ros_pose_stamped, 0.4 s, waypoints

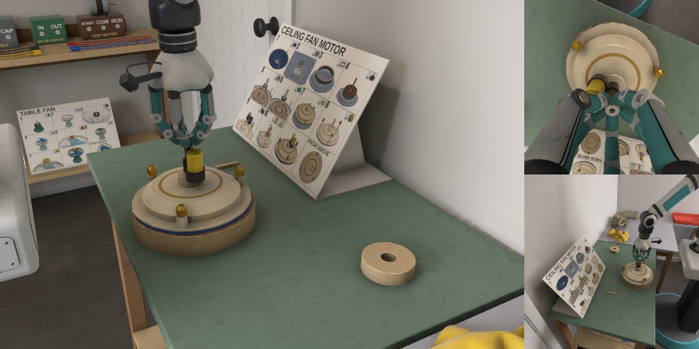R 425 140 174, 1 0 -100, 56 83 1, 17, tips 0 -15 147, 15 -5 147, 10 14 146, -9 14 147, -15 -4 147. Base. Camera 197 -640 511, 38 80 -46, 90 -43 -1
pose: {position: {x: 0.4251, y: 0.1399, z: 0.1736}, orientation: {x: 0.290, y: 0.957, z: 0.003, w: 0.006}}
gripper: {position: 0.0166}
thumb: {thumb_x: 0.0000, thumb_y: -0.0149, thumb_z: 0.1469}
index: {index_x: 0.0149, index_y: -0.0049, index_z: 0.1467}
middle: {middle_x: 0.0103, middle_y: 0.0138, middle_z: 0.1464}
ring: {ring_x: -0.0094, ring_y: 0.0139, ring_z: 0.1470}
little: {little_x: -0.0150, little_y: -0.0044, little_z: 0.1467}
base: {forward: 0.0000, left: 0.0000, turn_left: 0.000}

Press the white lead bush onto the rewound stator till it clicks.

pose: {position: {x: 0.4242, y: 0.1402, z: 0.1661}, orientation: {x: 0.290, y: 0.957, z: -0.002, w: 0.005}}
gripper: {position: 0.0020}
thumb: {thumb_x: 0.0000, thumb_y: -0.0094, thumb_z: 0.1437}
index: {index_x: 0.0074, index_y: -0.0021, index_z: 0.1426}
middle: {middle_x: 0.0043, middle_y: 0.0078, middle_z: 0.1425}
ring: {ring_x: -0.0044, ring_y: 0.0059, ring_z: 0.1420}
little: {little_x: -0.0080, little_y: -0.0024, little_z: 0.1427}
